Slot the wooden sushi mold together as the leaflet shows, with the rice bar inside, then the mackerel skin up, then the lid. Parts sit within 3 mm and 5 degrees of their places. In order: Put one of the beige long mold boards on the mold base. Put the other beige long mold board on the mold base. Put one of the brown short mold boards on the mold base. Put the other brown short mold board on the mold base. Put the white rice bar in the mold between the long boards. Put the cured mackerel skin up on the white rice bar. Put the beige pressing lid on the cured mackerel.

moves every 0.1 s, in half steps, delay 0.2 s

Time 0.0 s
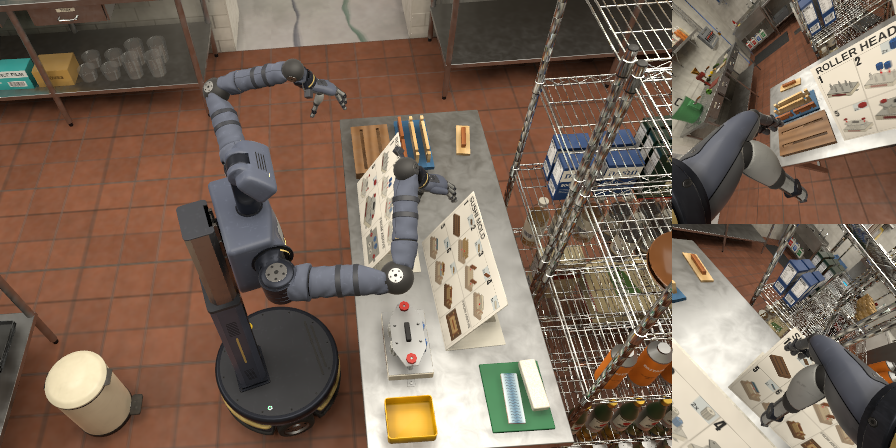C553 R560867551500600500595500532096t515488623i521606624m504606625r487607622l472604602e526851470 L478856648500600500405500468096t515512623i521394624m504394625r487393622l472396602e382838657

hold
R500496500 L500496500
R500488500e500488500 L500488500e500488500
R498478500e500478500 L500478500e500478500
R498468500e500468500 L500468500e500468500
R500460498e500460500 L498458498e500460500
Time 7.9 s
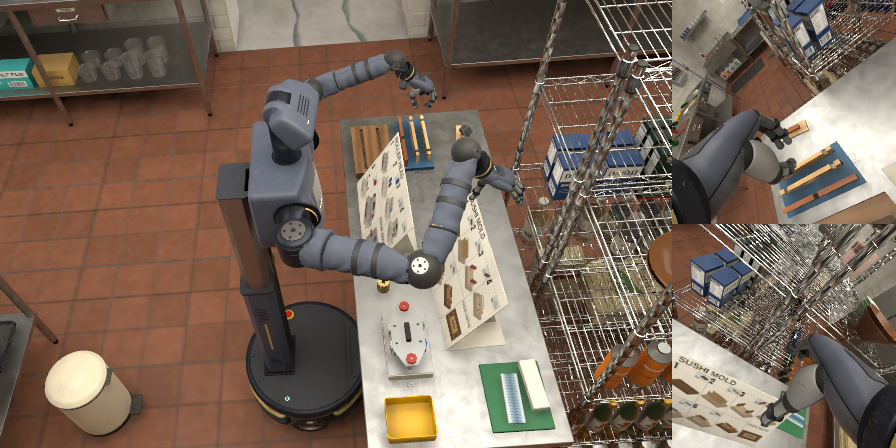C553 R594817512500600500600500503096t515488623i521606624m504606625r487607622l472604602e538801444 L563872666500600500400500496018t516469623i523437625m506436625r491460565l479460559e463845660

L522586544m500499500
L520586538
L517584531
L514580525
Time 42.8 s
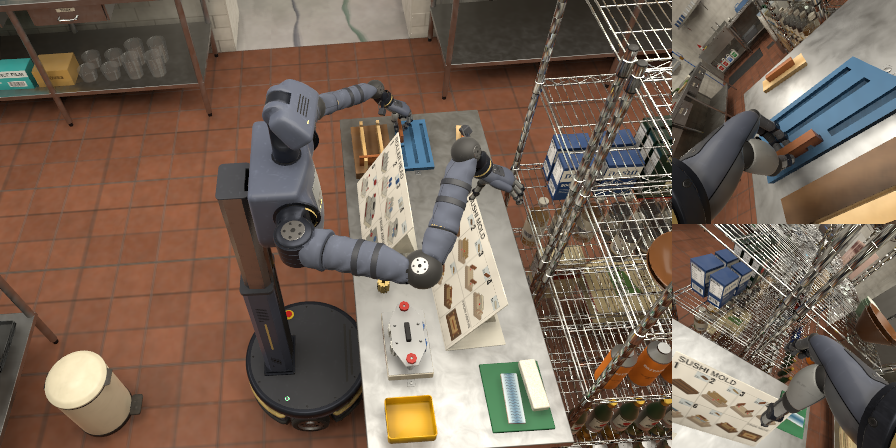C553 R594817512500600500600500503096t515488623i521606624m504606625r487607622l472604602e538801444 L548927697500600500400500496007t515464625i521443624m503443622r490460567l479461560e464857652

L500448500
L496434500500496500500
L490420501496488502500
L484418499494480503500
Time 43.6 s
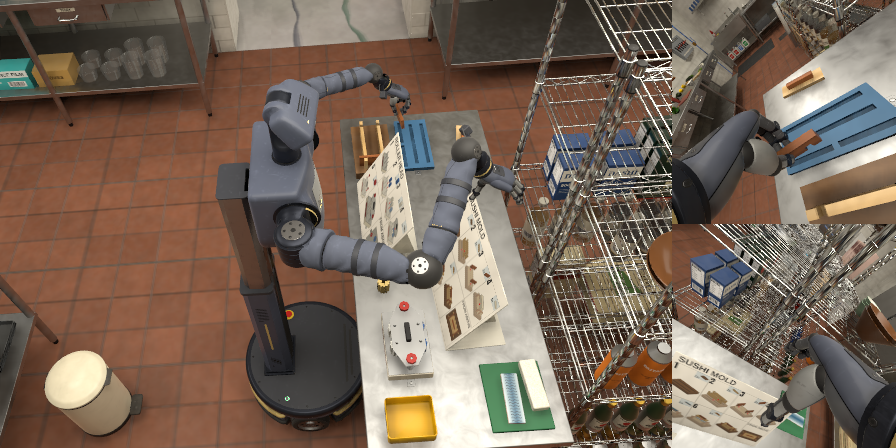C553 R594817512500600500600500503096t515488623i521606624m504606625r487607622l472604602e538801444 L545906697499600498402498481006t515464625i521442624m503443622r490460567l479461560e452846659

L474496500492462505500
L474496498493462507500
L474496498492464505500
L474496498492464505500e482498498
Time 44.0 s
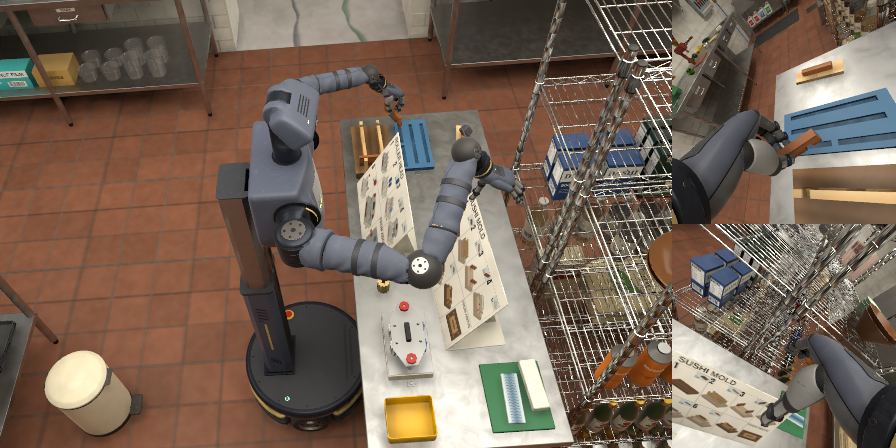C553 R594817512500600500600500503096t515488623i521606624m504606625r487607622l472604602e538801444 L539905697497600491411493455006t515464625i521442624m503443622r490460567l479461560e446844659

L474496498493464507500
L474496498493464507500
L474496498492464505500
L474496498492464505500
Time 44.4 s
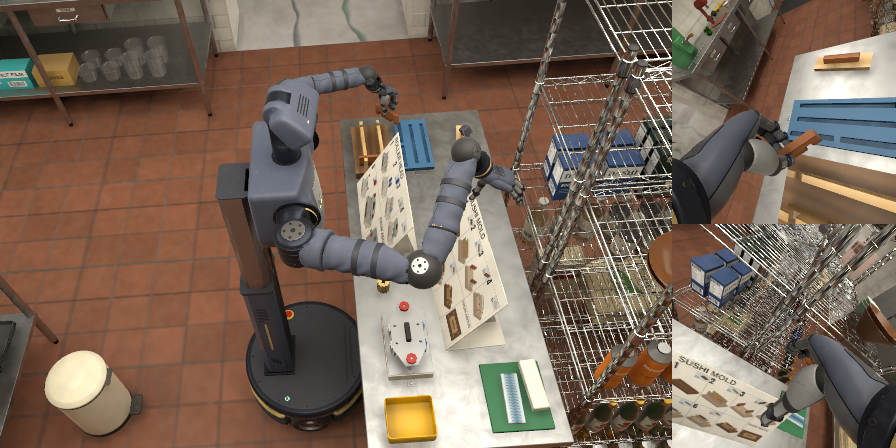C553 R594817512500600500600500503096t515488623i521606624m504606625r487607622l472604602e538801444 L533904696496599485427487433006t515464625i521442624m503443622r490460567l479461560e442844659

L472496499492464505500
L472496499493464507500
L474496498493464507500
L474496498495464507500
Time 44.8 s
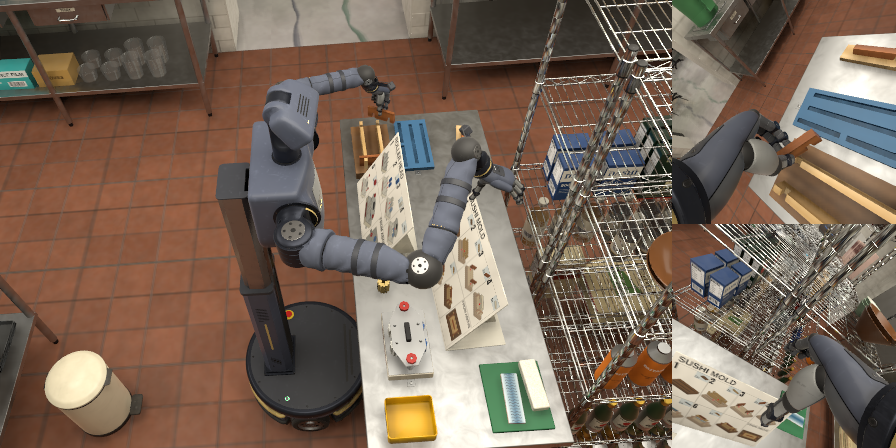C553 R594817512500600500600500503096t515488623i521606624m504606625r487607622l472604602e538801444 L526903696499597478452480415006t515464625i521442624m503443622r490460567l479461560e439846657

L474498498494464505500
L474498496492464505500
L474502498492468505500e498500500
L478508500494472505500
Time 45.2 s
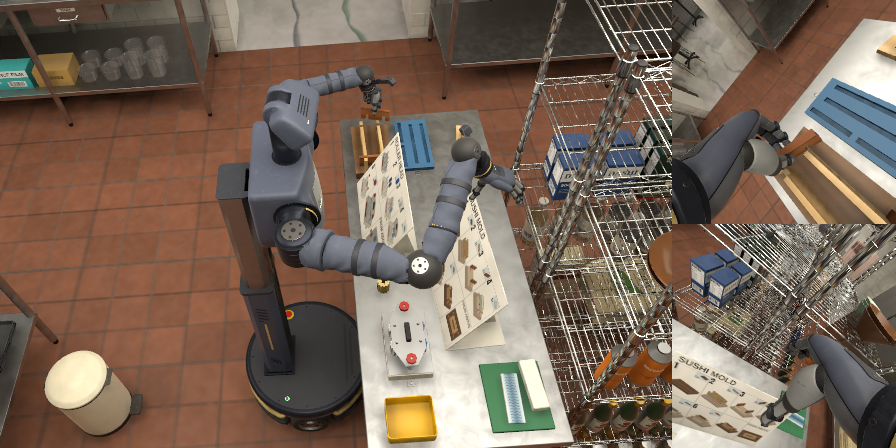C553 R594817512500600500600500503096t515488623i521606624m504606625r487607622l472604602e538801444 L521902695502596473478474406006t515464625i521442624m503443622r490460567l479461560e438848656

L486518499496480504500
L492526499498490502500
L496518498498496500500
hold
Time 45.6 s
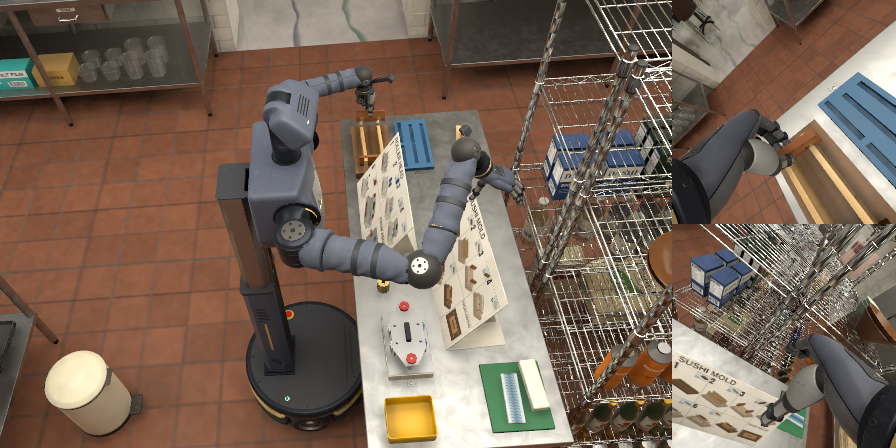C553 R594817512500600500600500503096t515488623i521606624m504606625r487607622l472604602e538801444 L517904695504595470495470405006t515464625i521442624m503443622r490460567l479461560e438848656

hold
hold
hold
L502502500502500502500
L504506500502498502500
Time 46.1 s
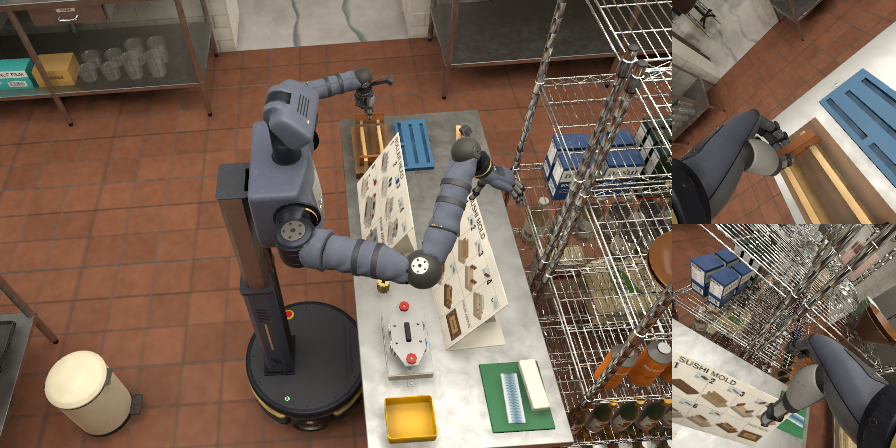C553 R594817512500600500600500503096t515488623i521606624m504606625r487607622l472604602e538801444 L516906695505595469497469405006t515464625i521442624m503443622r490460567l479461560e438849655

L504508500504496502500
L502510502
L500510502502498502500
L500508502502500502500
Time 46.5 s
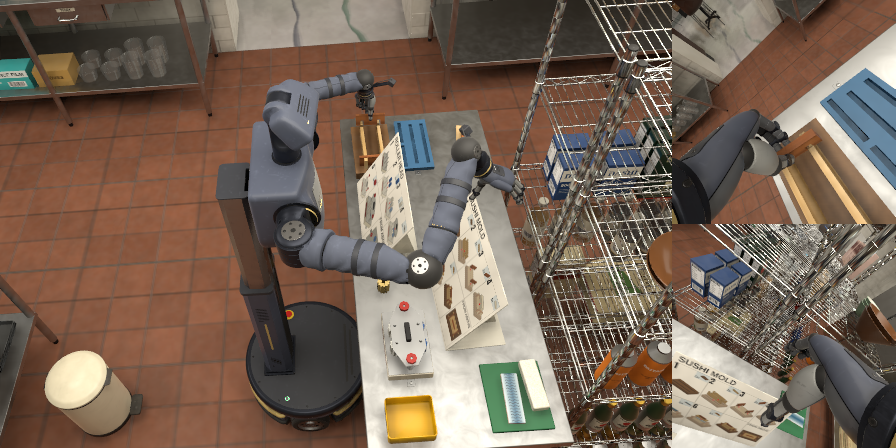C553 R594817512500600500600500503096t515488623i521606624m504606625r487607622l472604602e538801444 L517908695504596471499471404006t515464625i521442624m503443622r490460567l479461560e439849655

L500504502502500500500
L500504502504500500500
L500506498510500499500
L499506494514500501500
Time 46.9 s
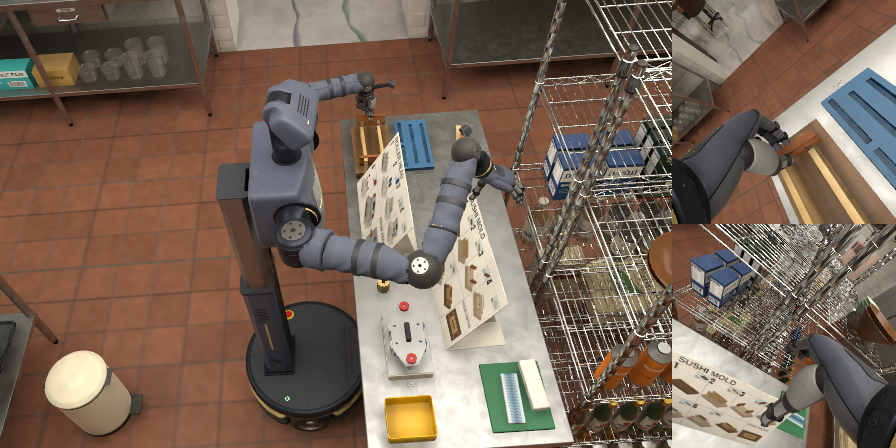C553 R594817512500600500600500503096t515488623i521606624m504606625r487607622l472604602e538801444 L517910696504596473500473404006t515464625i521442624m503443622r490460567l479461560e439850655

L497508492514500501500
L499510490514500501500
L499510492510500499500
L500510496504500500500
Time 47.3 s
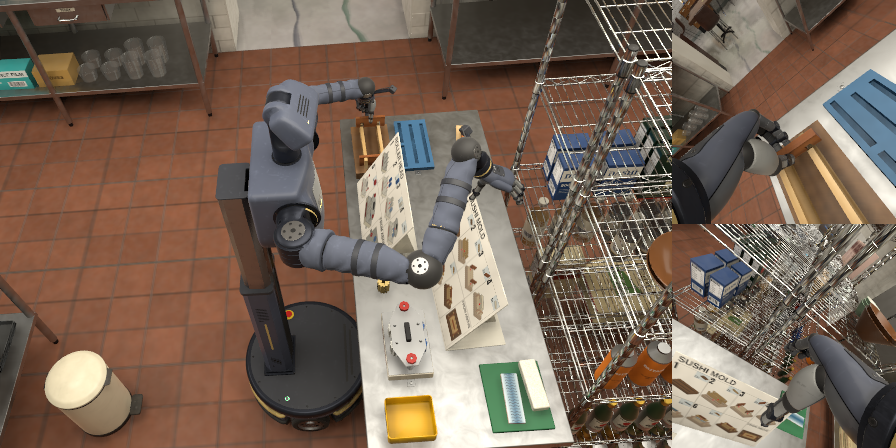C553 R594817512500600500600500503096t515488623i521606624m504606625r487607622l472604602e538801444 L517911695503598482500482402006t515464625i521442624m503443622r490460567l479461560e438850654

L500512498502500500500
L500510500502500500500
L500510498502500500500
L498508498
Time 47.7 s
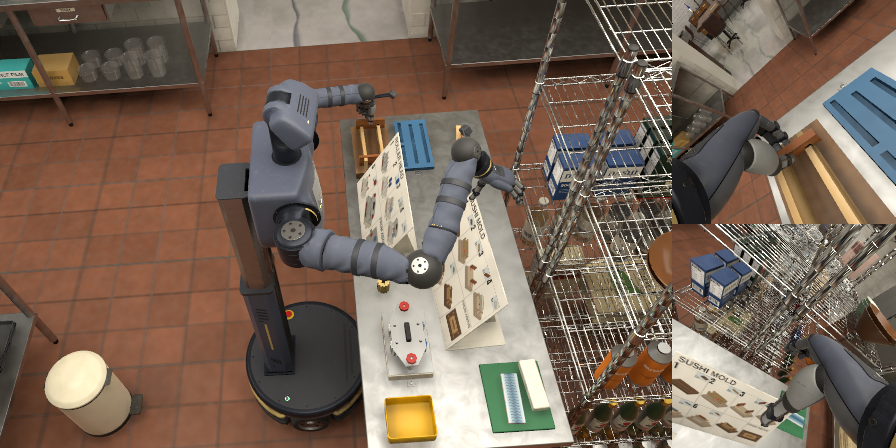C553 R594817512500600500600500503096t515488623i521606624m504606625r487607622l472604602e538801444 L517914694503599486500486401006t515464625i521442624m503443622r490460567l479461560e437852653

L496504500
L496502500
L496502498
hold
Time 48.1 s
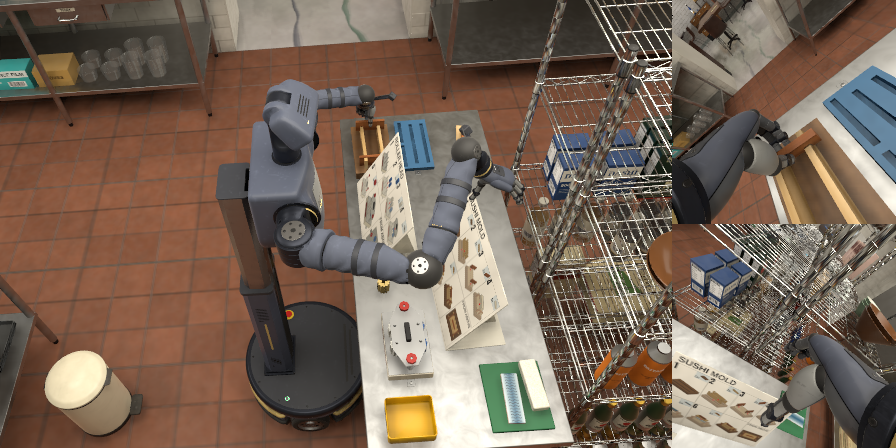C553 R594817512500600500600500503096t515488623i521606624m504606625r487607622l472604602e538801444 L517915694504599487500487401006t515464625i521442624m503443622r490460567l479461560e437852653

L500502500
L502504500
L502508500e504496504
L502508500
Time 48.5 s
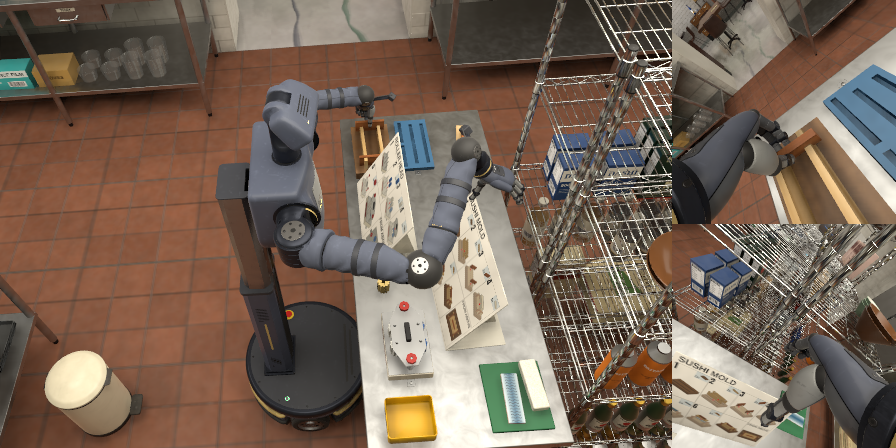C553 R594817512500600500600500503096t515488623i521606624m504606625r487607622l472604602e538801444 L516916694504599487500487401006t515464625i521442624m503443622r490460567l479461560e437853653

L500510500
L500510500
L500510500
L500510500
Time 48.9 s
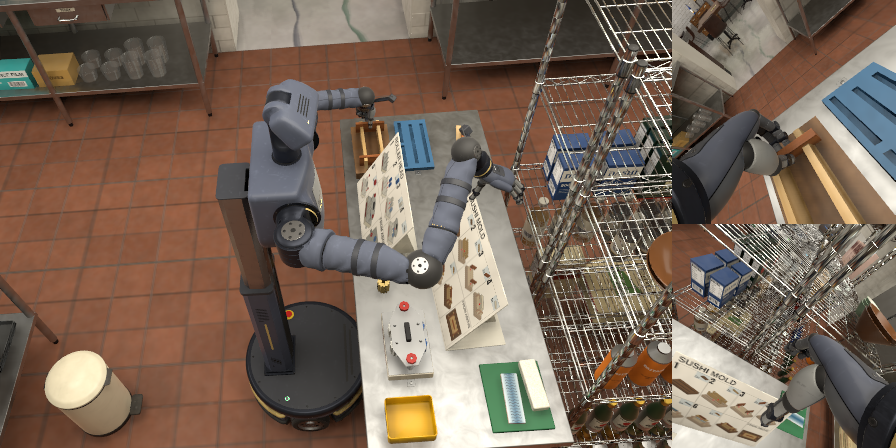C553 R594817512500600500600500503096t515488623i521606624m504606625r487607622l472604602e538801444 L517918694504599487500487401006t515464625i521442624m503443622r490460567l479461560e438853653

L500512500
L500510500
L500506500
hold
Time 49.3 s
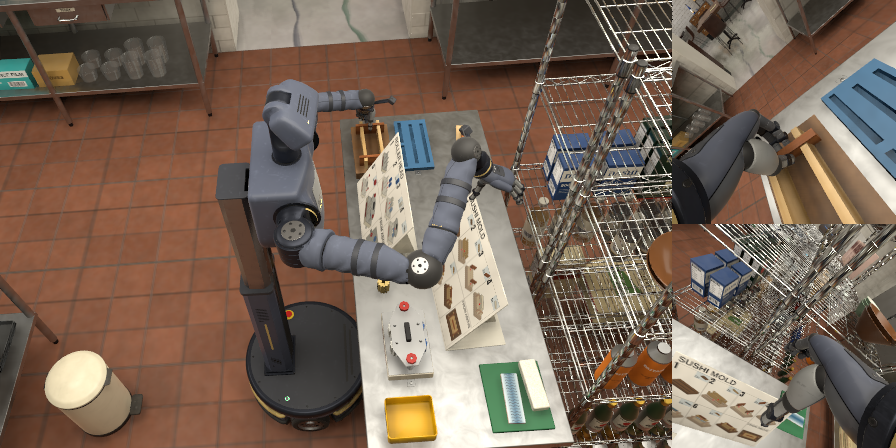C553 R594817512500600500600500503096t515488623i521606624m504606625r487607622l472604602e538801444 L517920694503599487500487401006t515464625i521442624m503443622r490460567l479461560e438854652

hold
Lt499494498i500505498m501505498
L500500498t500499500i500501500m500501500
L500498498t500501500i500499500m500499500
Lt500502500i500497500m499497500
L500498500t500503499i500496500m499496500
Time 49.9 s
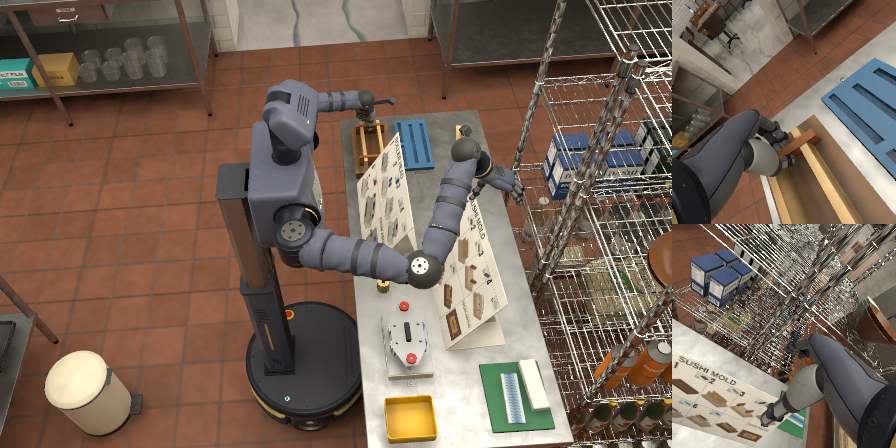C553 R594817512500600500600500503096t515488623i521606624m504606625r487607622l472604602e538801444 L517920694504599487500487401008t515466626i521442624m503443622r490460567l479461560e438854652

L500494500t500509499i500492501m500492501
L500480500t500516499i501483501m501482502
L500466500t500522499i501476501m502475503
L498446500502502500500i502482501m503481502
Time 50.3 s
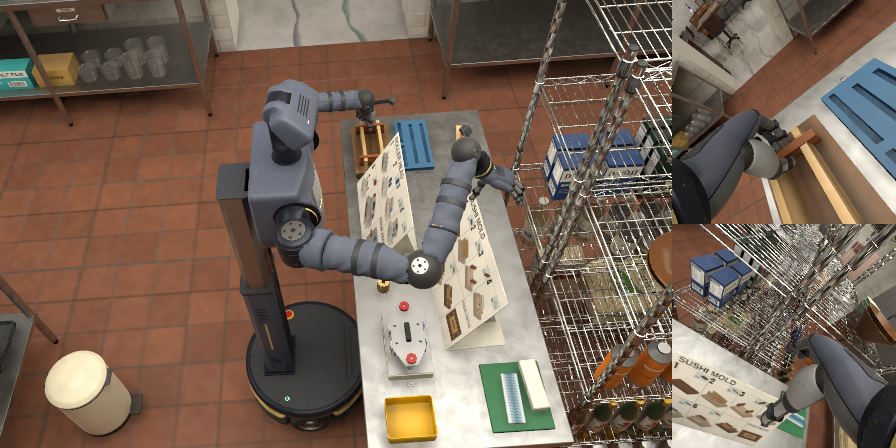C553 R594817512500600500600500503096t515488623i521606624m504606625r487607622l472604602e538801444 L517920694504599487500487401017t515470625i521437624m502438623r490460567l479461560e438854652

L498428500502506502500i501493500m502492501
L500414498502512502500t500503500i501500500m502500500e485466515
L502406498504518500500e483466514
L506402495506522499500e487470511
